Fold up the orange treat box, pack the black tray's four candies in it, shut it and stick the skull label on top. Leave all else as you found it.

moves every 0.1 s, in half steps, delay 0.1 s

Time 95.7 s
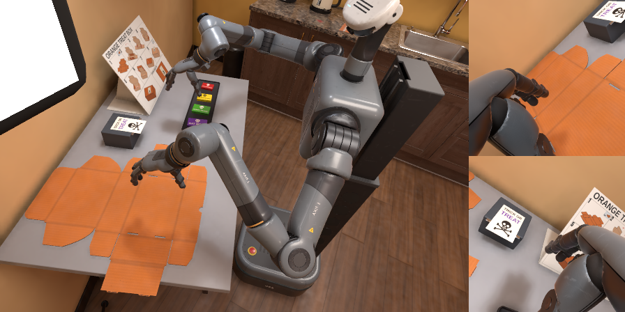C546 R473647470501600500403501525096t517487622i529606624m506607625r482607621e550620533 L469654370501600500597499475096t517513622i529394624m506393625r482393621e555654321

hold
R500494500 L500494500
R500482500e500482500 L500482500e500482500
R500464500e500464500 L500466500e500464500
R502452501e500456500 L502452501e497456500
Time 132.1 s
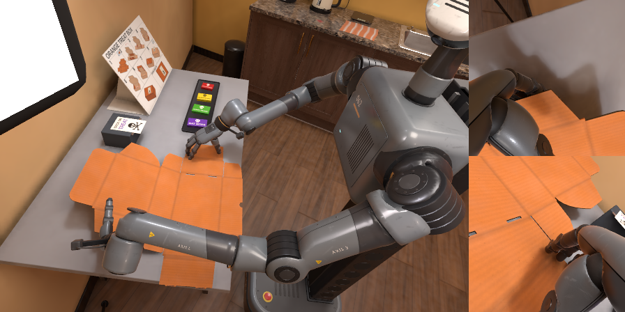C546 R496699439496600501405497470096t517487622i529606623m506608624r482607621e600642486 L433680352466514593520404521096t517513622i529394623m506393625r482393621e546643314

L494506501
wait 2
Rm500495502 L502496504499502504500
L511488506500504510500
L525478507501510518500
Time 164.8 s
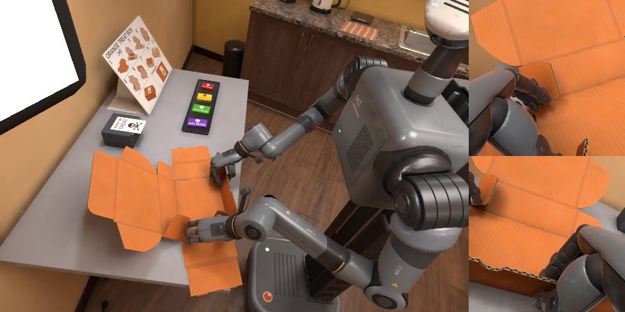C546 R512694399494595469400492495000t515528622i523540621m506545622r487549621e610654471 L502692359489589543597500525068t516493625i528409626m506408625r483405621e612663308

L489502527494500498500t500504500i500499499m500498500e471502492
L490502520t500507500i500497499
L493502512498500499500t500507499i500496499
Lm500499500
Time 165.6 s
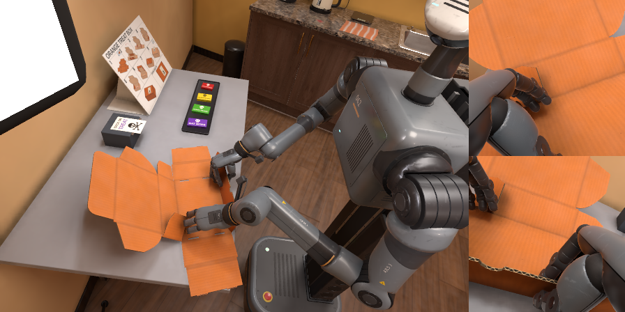C546 R512694399494595469400492495000t515528622i523540621m506545622r487549621e611654471 L501692365490591540597500525074t516498624i528408625m506406625r483405621e607664308

L501500483t501482500i499510500m500508499
L503496467503500500500t502468497i499518500m500512499
L508488443507498501500t502464493i498521498m500513498
L513478424516494499500t502476494m500510499
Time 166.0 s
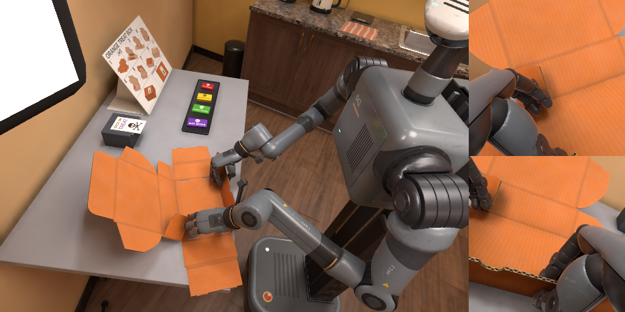C546 R512694399494595468400492495000t515528622i523540621m506545622r487549621e611654471 L502691359490590541597499525042t518476623i526421625m506415624r484412621e611662304

L519468416522488497500t499518502i501493500m500499501r500504500
L526462417529482492500t498527504m500496501r500505500
L529466434528482486500t498530504i502483501m500491501r500499500e542480475
L516484469516490489500i501492500r500497500e518490483
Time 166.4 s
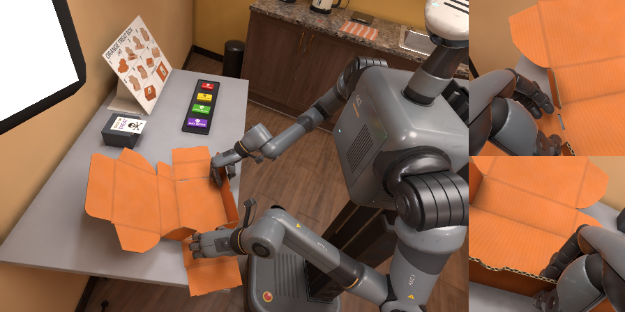C546 R512694399494595469400492495000t515528622i523540621m506545622r487549621e610654471 L507684341488582556593490535048t517483623i527419625m506418624r484416621e622658297

Lm500496500
hold
R497502500500500500500 L497502500
hold
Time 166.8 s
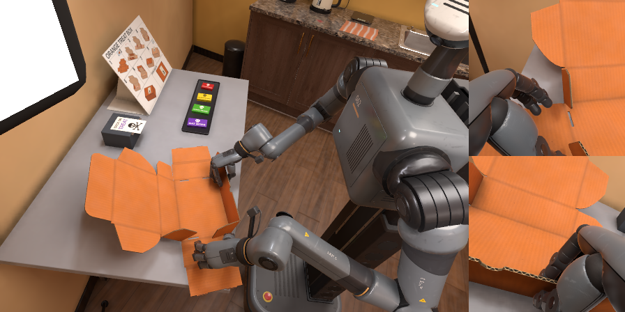C546 R512694399494595469400492495000t515528622i523540621m506545623r487549621e610654471 L508682339489580559592485537063t516493624i527413625m506413624r484413621e623658296

hold
hold
hold
L507494491506496495500
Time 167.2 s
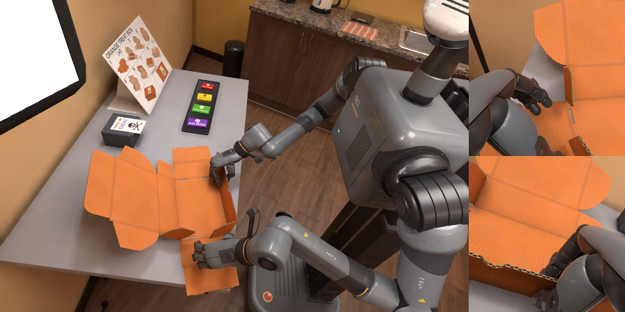C546 R512694399494595469401491494000t516529622i523541621m506545623r487549621e610654471 L508682339489580559592485537064t516493624i527413625m506413624r484413621e623658296

L519486479514492488500
L532482474518488476500
L541482476523486464500
L544484479525486458500
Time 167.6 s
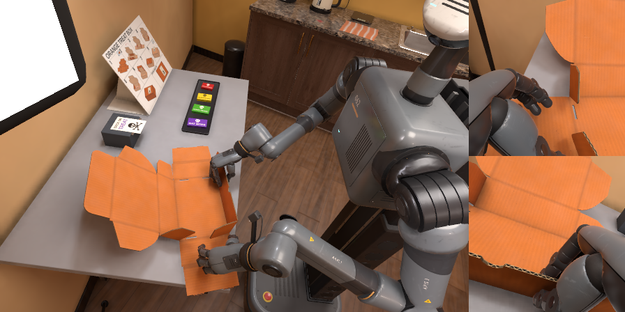C546 R512694399494595469401491494000t516529622i523541621m506545623r487549621e610654471 L514679335495574567586469541064t516493624i527413625m506413624r484413621e625656295

L542486482522488462500
L534488486516492469500
L520492490512496479500
L508496496506498489500
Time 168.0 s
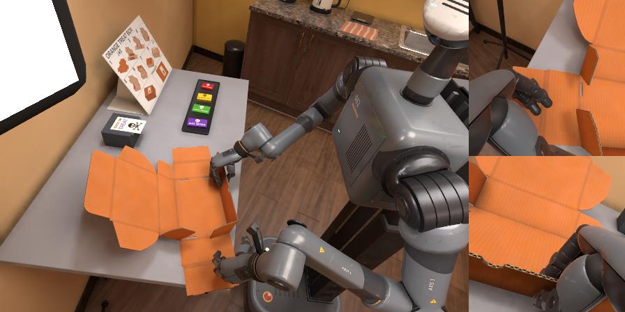C546 R512694399493595469401491494000t516529622i523541621m506545623r487549621e610654471 L523675331507562578570441540064t516493624i527413625m506413624r484413621e625656295

Ri499485491m500492495
L500500500
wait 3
L500500500
L503500500
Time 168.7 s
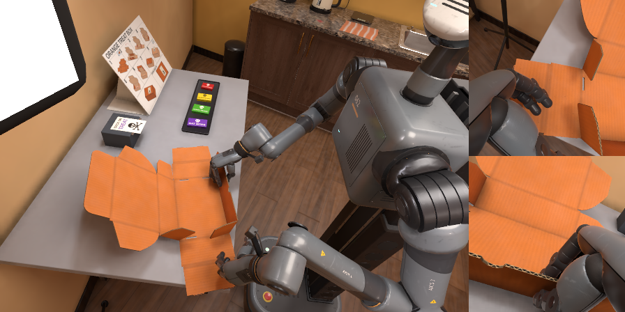C546 R512694399494595468401491494000t516529622i523541621m506545623r487549621e610654471 L523675331508561579569440540064t516493624i527413625m506413624r484413621e625656295

hold
hold
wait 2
R503502500500504500500
R505502496500510500500
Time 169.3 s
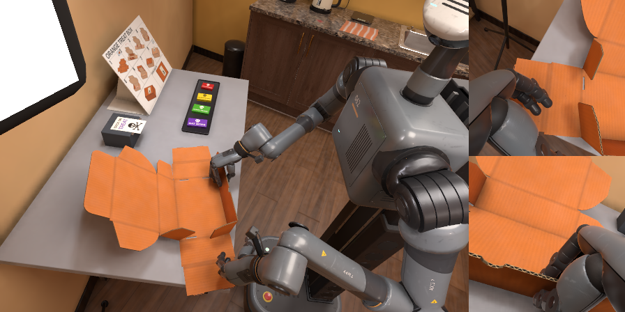C546 R512694399493595469401491495000t516529622i523541621m506545623r487549621e611655471 L524675331508561579569440540064t516493624i527413625m506413624r484413621e625656295

R509502495500512497500
R513502490500514497500
R513502490500518500500
R513502490500518500500
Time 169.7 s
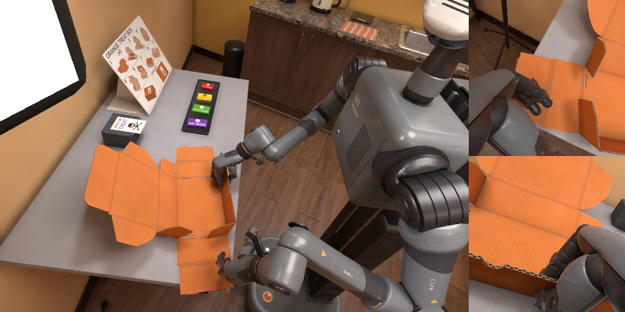C546 R514694398491595469400492504000t516529622i523541621m506545623r487549621e615658465 L524675331508561579569440540064t516493624i527413625m506413624r484413621e625656295

R513502490500514500500
R509502492500512500500
R505502496500508500500
hold
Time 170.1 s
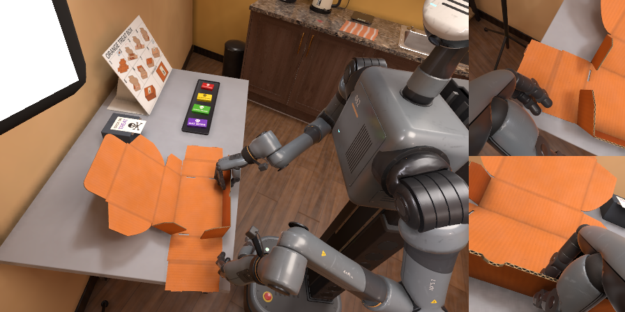C546 R516694396488595470401492514000t516529622i523541621m506545623r487548621e618659461 L524675331508561579569440540064t516493624i527413625m506413624r484413621e625656295

hold
Le499498492
Le500484464
L499498502e501468437
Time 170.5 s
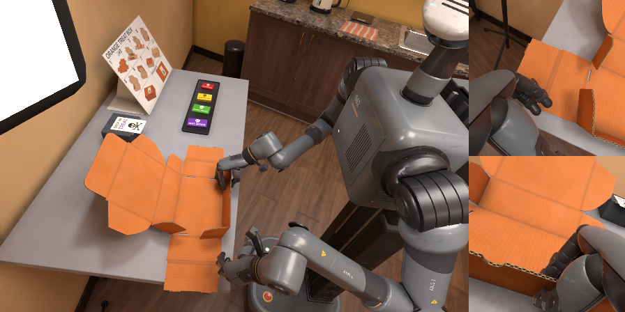C546 R516694396487595470401491514000t516529622i523541621m506545623r487548621e618660461 L524675331508561579569440540064t516493624i527413625m506413624r484413621e625655291

Le499456426
Le496452426
Rt504531488i499484491r500496498 L500502503e493448431
L500500503e487446435
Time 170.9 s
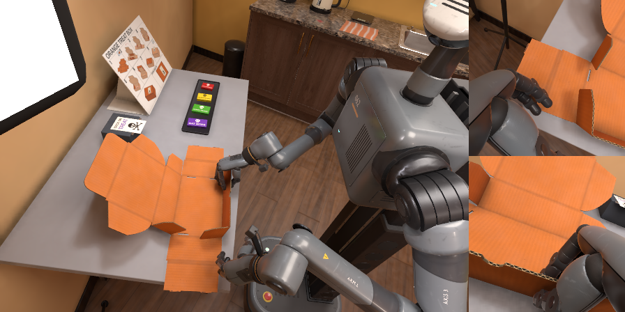C546 R516694396487595470401491514000t516529622i523541621m506545623r487548621e618659461 L523675331508562578569440541064t516493624i527413625m506413624r484413621e624644275

Le485442438
R500502500 L502500501e482438441
Le479434446
L499500502e475434450
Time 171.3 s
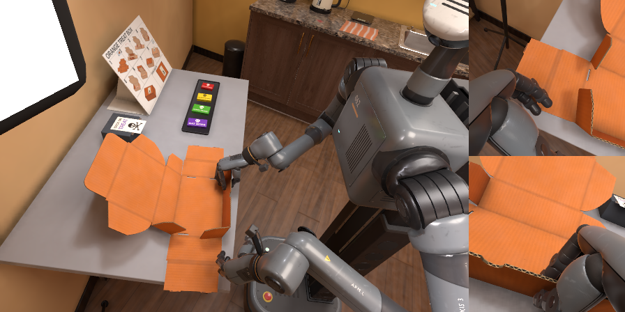C546 R516694396487595470401491514000t515529622i523541621m506545623r487548621e618659461 L524675331507562578569440541064t516493624i527413625m506413624r484413621e620631262

L499500502500502500500e470434457
Le478450470
L500500500
hold
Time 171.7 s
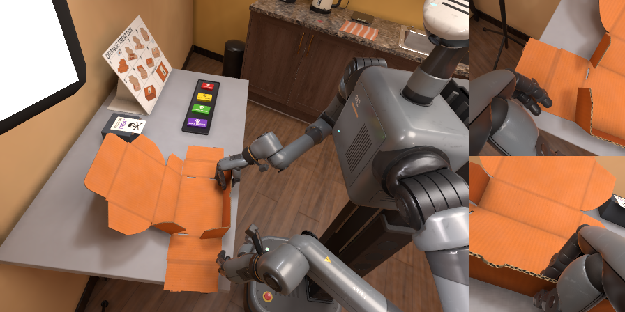C546 R516694396487595470401491514000t515529622i523541621m506545623r487548621e618659461 L523675331508562578569440541064t516493624i527413625m506413624r484413621e615621256

hold
R500500500500502497500 L500502497504494495500
R497496500501502496500 L501504493505488491500
R494490501501500493500 L500504487505480484500
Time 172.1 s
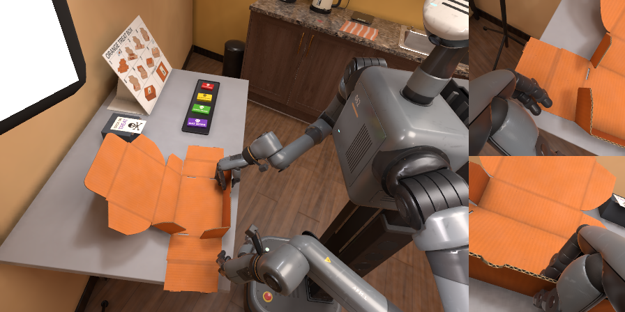C546 R516694396488595470401493515000t515529622i523541621m506545623r487549621e618660460 L524675331507560580566438542064t516493624i527413625m506413624r484413621e616621256

R493484499499500489500 L499506482507472475500
R490480500501500486500 L499508479509468472500
R491478498499500484500t505531487i499484490m500493496r500497499 L498508476510464470500
R491478498499500484500 L500508477510464470500
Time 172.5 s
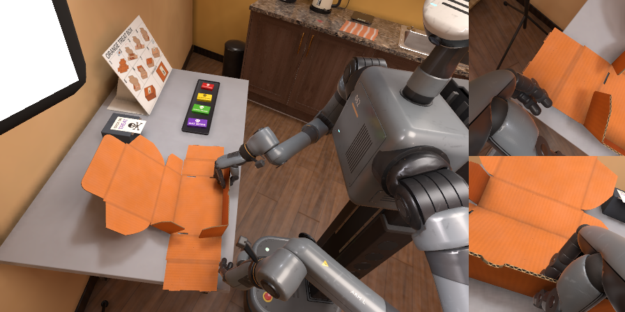C546 R514690396497595470401501515000t515529622i523541621m506545623r487548621e611660460 L523677327500555584543425549064t516493624i527413625m506413624r484413621e616623257

R490478500499500484500 L500508477509466469500
R490480500501500486500 L500514480509468472500e494504501
R492484501501500486500 L501522483508472476500
R494488501 L503534487505480484500
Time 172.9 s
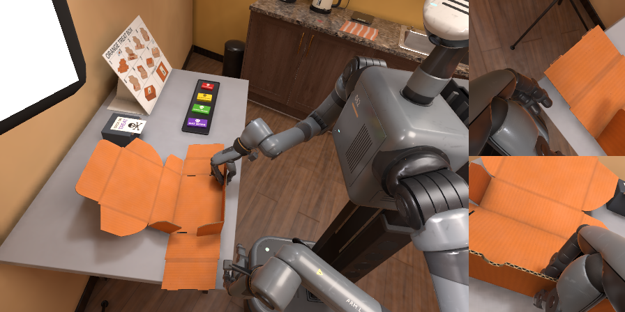C546 R513686396508595470402512515000t515529622i523541621m506545623r487548621e604661458 L523679322489550586512415551064t516493624i527413625m506413624r484413621e616625258

R497494500501500496500 L499544492503488490500
R500498500 L487542497
L470532500
L454518500
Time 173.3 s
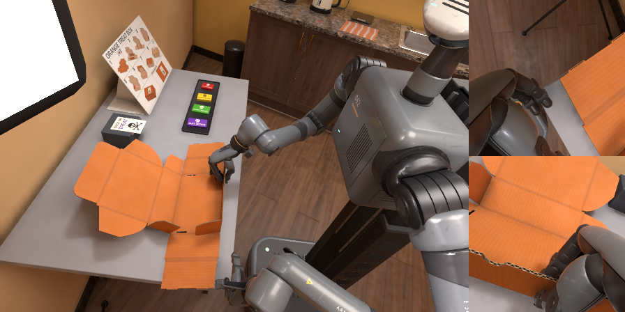C546 R513685396511595470402516515000t515529622i523541621m506545623r487548621e602661458 L521688321486548586502413549064t516493624i527413625m506413624r484413621e612629259

L444506500
L443500499
Ri499482489r500496498 L447500500
L460500499
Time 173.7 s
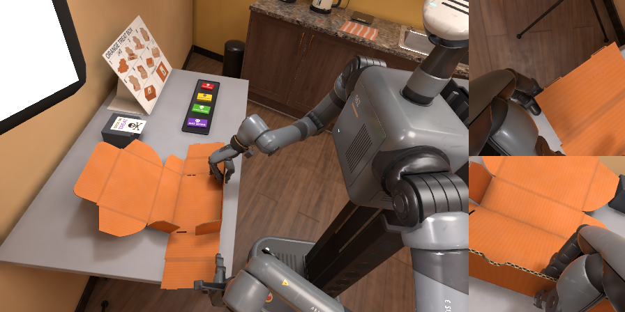C546 R512685396511595470402516515000t515529622i523541621m506545623r487548621e602661458 L509689321486549586502413549064t516493624i527413625m506413624r484413621e601633261

L474500500
L487498500
hold
hold
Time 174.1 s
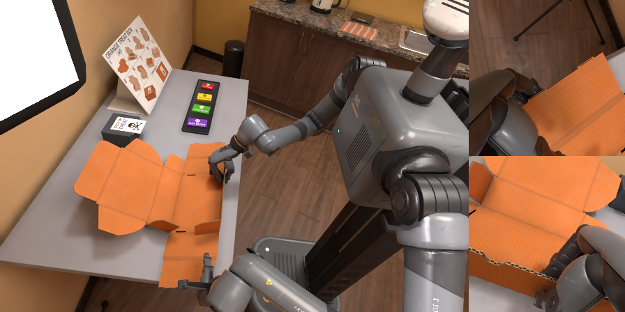C546 R512685396511595470402516515000t515529622i523541622m506545623r487548621e602661458 L504689321486549586502413550064t516493624i527413625m506413624r484413621e598634262

hold
hold
R502498501
R503498502
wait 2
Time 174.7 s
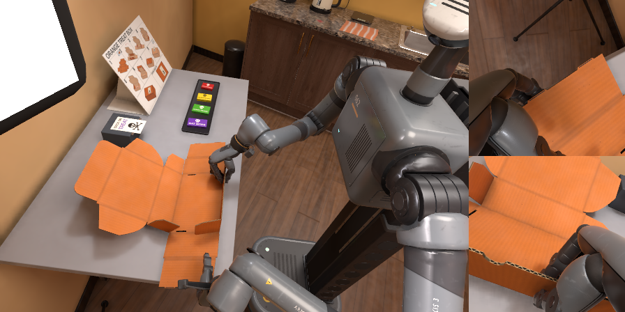C546 R513685396511595470402516515000t515529622i523541622m506545623r487548621e603661458 L504689321486549586502413550064t516493624i527413625m506413624r484413621e598634262

hold
R503506500500500503500
R506514499500500510500 L500498500
R511524499499500517500 L499494502
R514532498500500523500 L497492500
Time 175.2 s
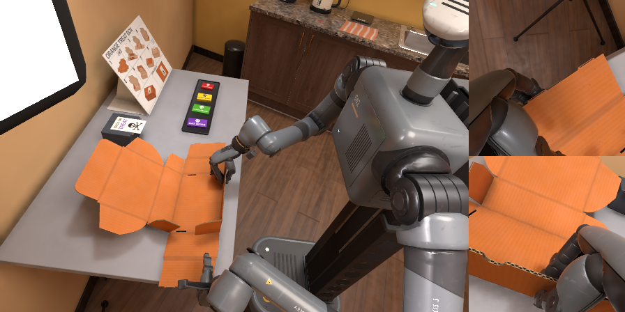C546 R513687396506595470402510515000t515529622i523541622m506545623r487548621e608660459 L504689321486549586502413550064t516493624i527413625m506413624r484413621e598634262

R514536498502500524500r500498499e551496512 L496492502
R513534500501500521500e545494510 L496492502
R507530501500500513500e530496503 L493484502503500500500
R503522500499500504500 L491474505
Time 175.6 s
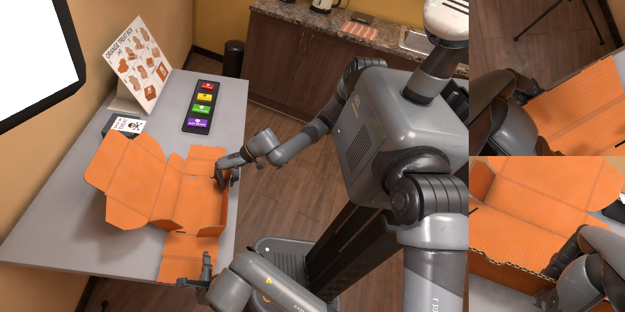C546 R516694396490595471401494515000t516529622i523542622m506545623r487548621e617659461 L503687321486549586502413549064t516493624i527413625m506413624r484413621e597634262

R502518501500500497500 L487460513508500499500
R499520502501500493500 L484448521516500499500
R497520500500500490500 L485442526521500499500
R499518502500500490500 L490444533521500499500
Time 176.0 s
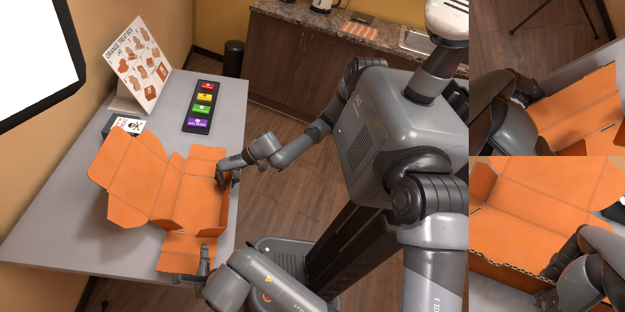C546 R515694396490595470401494514000t516529622i523541621m506545622r487547620e616659461 L501677324486541590501409541064t516493624i527413625m506412624r484412621e595634262

Ri499486492r500497498 L494456528517500498500
R500518500501500493500 L497472520511500499500m500502501r500502500
L497486510
R502518501 L498496503503500500500m500501500r500502499
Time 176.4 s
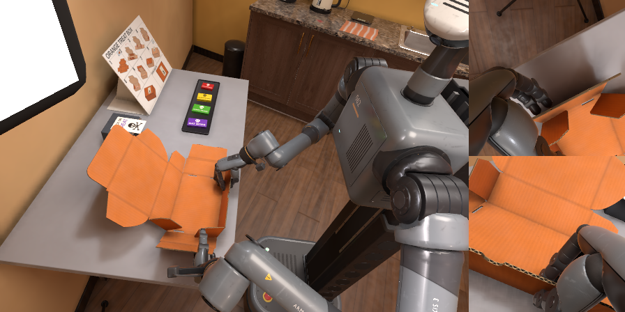C546 R515694396494595470401498514000t516529622i523542622m506545622r487547620e614660461 L500668330486531594500405531064t516493624i527413625m506413625r484412621e593634262

Lr500502499
hold
hold
R507518501 L502500501 B502500500
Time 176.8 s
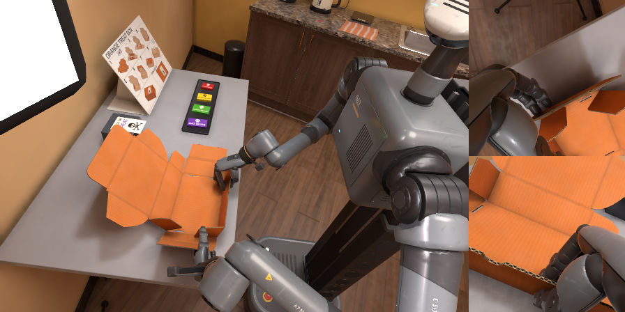C546 R515694396494595470401498514000t516529622i523542622m506545622r487547620e614660461 L500668330486530594500405530064t516494624i527413625m506413625r484413620e594635262

R513518500 L510500500r500501501 B505500500
R518518499 L516502499 B508500500
R524518498 L518502499 B511500500
R526518500 L520502500 B512500500
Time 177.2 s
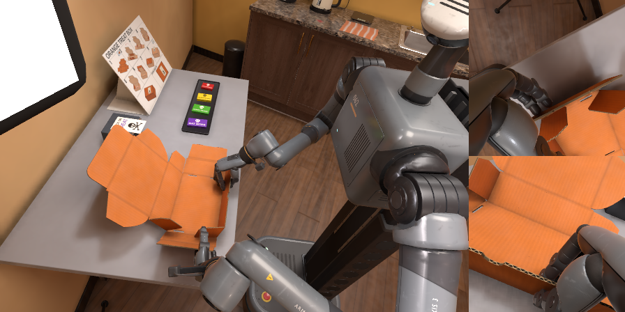C546 R515694396494595470401498514000t516529622i523542622m506545622r487547620e614659461 L500668330486530594500405531064t516494624i527413625m506413625r484413621e594634262

R524518498 L517500501 B511500500
R521518499t505531487i499485491r500498499 L516500499 B509500500
R516518499 L510500500 B506500500
hold
